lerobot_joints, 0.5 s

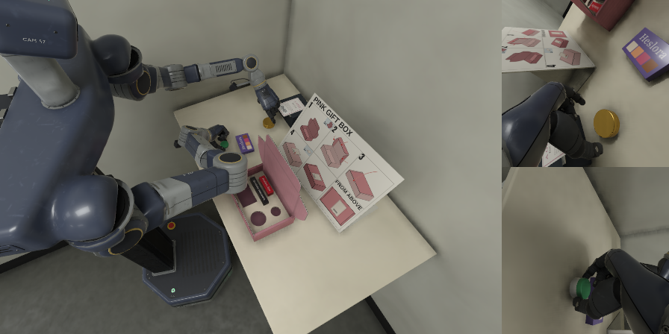R joints -34 66 -110 70 20 -59 53, 318 262 871, 48 -13 -87, 25 97 0, 20, tips 15 23 124, 15 71 126, 6 44 74, -10 41 66, -21 39 60. L joints 64 53 -70 64 85 -72 -92, 538 352 916, 25 7 -97, -27 96 0, 50, tips 15 -2 124, 15 -91 126, 6 -43 75, -10 -40 66, -22 -39 60. Torso joints 677. Base. Camera 319 -429 1779, 9 52 -85, 98 -18 -1
{"right_j1.pos": -33.5, "right_j2.pos": 66.2, "right_j3.pos": -109.9, "right_j4.pos": 70.5, "right_j5.pos": 19.6, "right_j6.pos": -59.1, "right_j7.pos": 52.8, "right_grip.pos": 20, "right_thumb_x.pos": 15.1, "right_thumb_y.pos": 22.8, "right_thumb_z.pos": 124.5, "right_index_x.pos": 15.0, "right_index_y.pos": 71.1, "right_index_z.pos": 125.5, "right_middle_x.pos": 6.2, "right_middle_y.pos": 43.7, "right_middle_z.pos": 74.2, "right_ring_x.pos": -9.7, "right_ring_y.pos": 40.6, "right_ring_z.pos": 66.1, "right_little_x.pos": -21.2, "right_little_y.pos": 39.1, "right_little_z.pos": 59.6, "left_j1.pos": 63.8, "left_j2.pos": 53.5, "left_j3.pos": -69.9, "left_j4.pos": 63.8, "left_j5.pos": 85.1, "left_j6.pos": -71.8, "left_j7.pos": -92.2, "left_grip.pos": 52, "left_thumb_x.pos": 15.0, "left_thumb_y.pos": -2.3, "left_thumb_z.pos": 124.2, "left_index_x.pos": 15.0, "left_index_y.pos": -90.8, "left_index_z.pos": 125.8, "left_middle_x.pos": 6.2, "left_middle_y.pos": -43.4, "left_middle_z.pos": 74.6, "left_ring_x.pos": -9.8, "left_ring_y.pos": -40.1, "left_ring_z.pos": 66.1, "left_little_x.pos": -21.7, "left_little_y.pos": -39.1, "left_little_z.pos": 59.5, "t1.pos": 677.2, "forward.pos": 0.0, "left.pos": 0.0, "turn_left.pos": 0.0}

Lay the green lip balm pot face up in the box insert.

{"right_j1.pos": -32.1, "right_j2.pos": 68.9, "right_j3.pos": -108.0, "right_j4.pos": 74.7, "right_j5.pos": 22.1, "right_j6.pos": -62.1, "right_j7.pos": 50.4, "right_grip.pos": 3, "right_thumb_x.pos": 15.9, "right_thumb_y.pos": 40.8, "right_thumb_z.pos": 120.1, "right_index_x.pos": 17.2, "right_index_y.pos": 52.8, "right_index_z.pos": 121.1, "right_middle_x.pos": 6.3, "right_middle_y.pos": 43.7, "right_middle_z.pos": 68.5, "right_ring_x.pos": -9.6, "right_ring_y.pos": 40.6, "right_ring_z.pos": 61.5, "right_little_x.pos": -20.3, "right_little_y.pos": 40.1, "right_little_z.pos": 54.5, "left_j1.pos": 63.8, "left_j2.pos": 53.5, "left_j3.pos": -69.9, "left_j4.pos": 63.8, "left_j5.pos": 85.1, "left_j6.pos": -71.8, "left_j7.pos": -92.2, "left_grip.pos": 52, "left_thumb_x.pos": 15.1, "left_thumb_y.pos": -1.4, "left_thumb_z.pos": 125.0, "left_index_x.pos": 14.8, "left_index_y.pos": -90.4, "left_index_z.pos": 125.7, "left_middle_x.pos": 6.2, "left_middle_y.pos": -43.4, "left_middle_z.pos": 74.7, "left_ring_x.pos": -10.0, "left_ring_y.pos": -40.3, "left_ring_z.pos": 66.1, "left_little_x.pos": -21.2, "left_little_y.pos": -39.1, "left_little_z.pos": 60.0, "t1.pos": 677.3, "forward.pos": 0.0, "left.pos": 0.0, "turn_left.pos": 0.0}
